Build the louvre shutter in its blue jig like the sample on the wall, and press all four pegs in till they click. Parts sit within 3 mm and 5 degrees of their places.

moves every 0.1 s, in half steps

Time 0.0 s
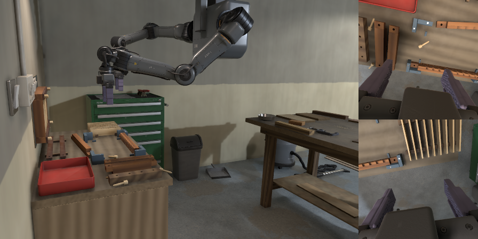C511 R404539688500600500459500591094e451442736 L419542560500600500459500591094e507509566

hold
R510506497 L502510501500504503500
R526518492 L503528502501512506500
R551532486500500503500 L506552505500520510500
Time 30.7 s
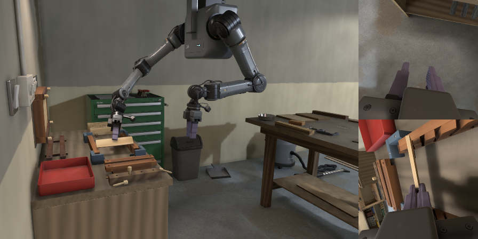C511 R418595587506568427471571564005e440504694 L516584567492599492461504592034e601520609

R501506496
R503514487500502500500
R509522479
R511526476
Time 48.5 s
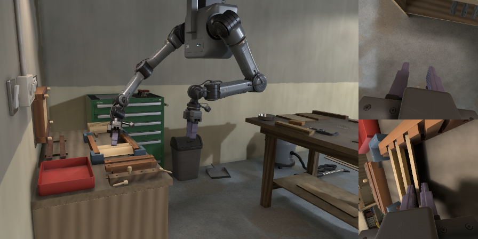C511 R415605593506568427471571564014e444507691 L516584567492599492461504592034e601519609

R499496502
R493484515
R486472532502500501500
R474468561508500503500e468468564
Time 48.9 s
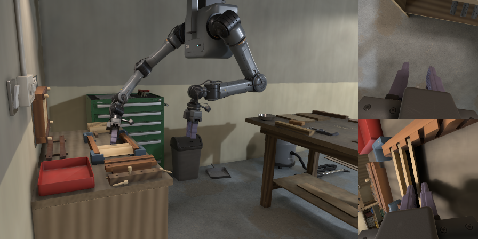C511 R413601598505569428471570565014e441505697 L516584567492599493461504592034e601519609

R464472583514500505504e465460572
R460484598520500507500e472460569
R460494601523500510500e479464560
R459498602524500511500e484464553
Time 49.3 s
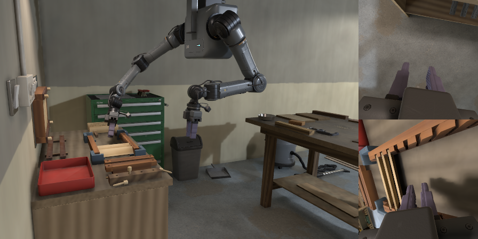C511 R404598620500579439466557575018e435497712 L516584567492599493461504592034e601520610

R458498604524500511500e486464547
R458498604525500509500e489464544
R459498602524500508500e491468538
R459496602523498510500e494468538
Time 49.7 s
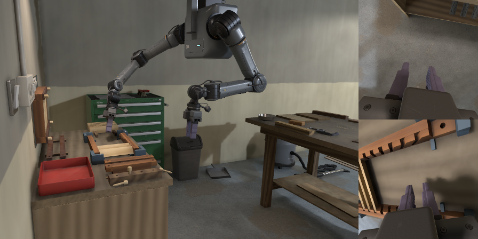C511 R395597643493589455463540584018e433489722 L516584567492599492461504592034e601520610

R458496604524498511500e496470535
R458496604524500511500e497472533
R458496604524500511500e498474529
R458496604524500511500e499476527
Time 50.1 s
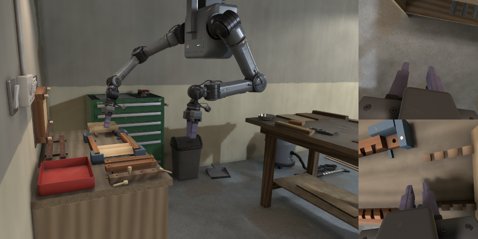C511 R385596667485595472459520589018e432482730 L516584567492599493461504592034e601519609

R459496602524500511500e501478526
R463494595523500510500e500482520
R466494580520502507500
R476498557514500505500
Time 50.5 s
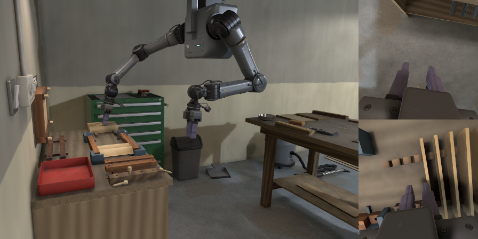C511 R377595686479597487459503591018e432478735 L516584567492599493461504592034e601519609

R486498535509500505500
R492498517
hold
R500500500
hold
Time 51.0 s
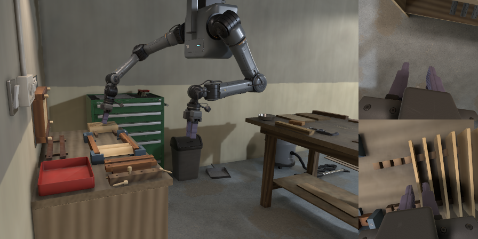C511 R376595690477597490459500591018e432478736 L516584567492599492461504592034e601519609

R500504500
R500520500
R501536498
R501538498
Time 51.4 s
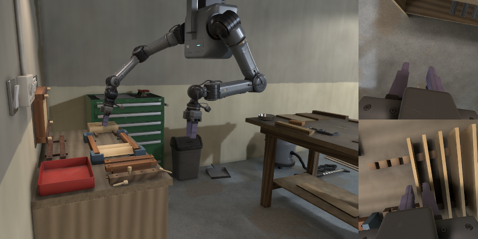C511 R376600689477597490459500591018e433480734 L516584567492599492461504592034e601520609

R501530498
R500516500
hold
hold
R499498502500500500482
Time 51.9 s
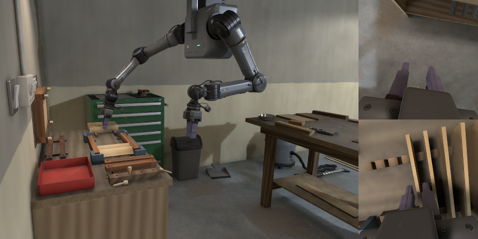C511 R376603689477597490459500591018e433483731 L516584567492599492461504592034e601519609

hold
hold
hold
hold
hold
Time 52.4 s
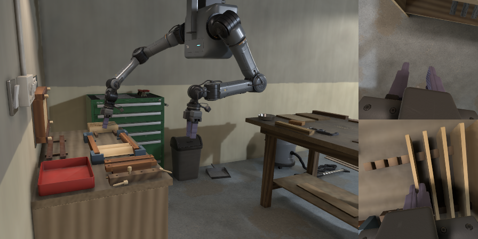C511 R376603690477597490459500591005e433483732 L516584567492599492461504592034e601519609

R500496500
R500480500
R500456497
R503430492498500499500e496454532
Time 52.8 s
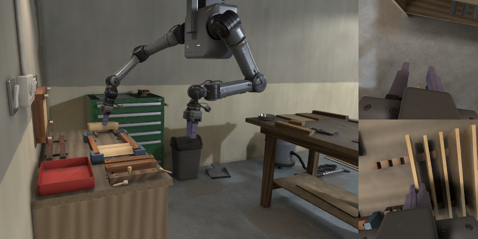C511 R376596689477597489459500591005e433480734 L516584567492599492461504592034e601519609

R509418479495500496500e496450532
R521442446486500492500e499472517
R535476411477500490500e498500496
R543496394474500488500e498514483
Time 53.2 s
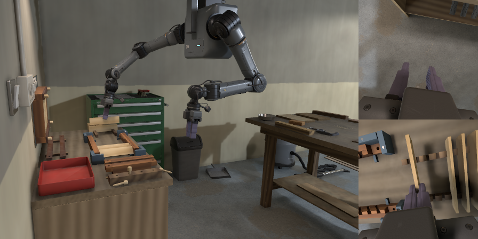C511 R382586675483596478460514590005e432474738 L516584567492599492461504592034e601520609

R542502396474500488500e497520478
R541504398471500488500e497526475
R542504396471500488500e499526474
R541504398474500488500
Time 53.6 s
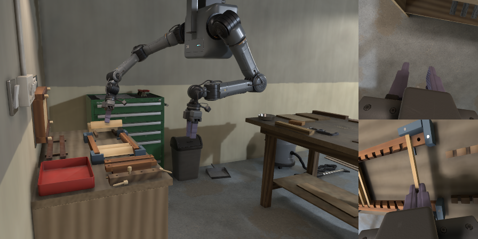C511 R391586652492590458462536585005e432479732 L516584567492599492461504592034e601519609

R539502396473500489500
R541502398471500488500
R541502400473500486500e504536462
R540504399473500489500e504534458
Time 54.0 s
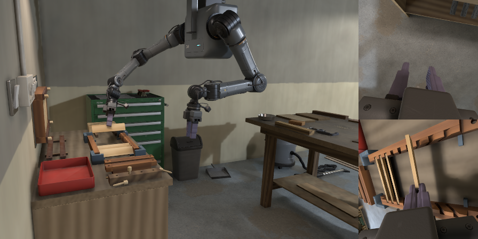C511 R400587629500580440467556576005e432487725 L516584567492599492461504592034e601519609

R538510401475500491500e508540453
R535524416477500490500e515544451
R526534437482500491500
R515532461488500496500
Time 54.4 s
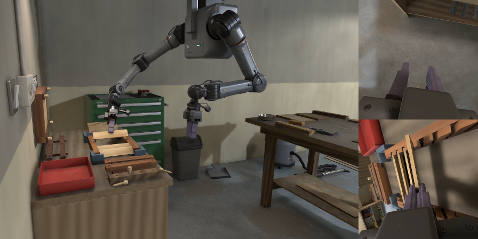C511 R407593612505570428471570566005e435496713 L516584567492599492461504592034e601519609

R509524479
R503514492498500499500
hold
hold
hold
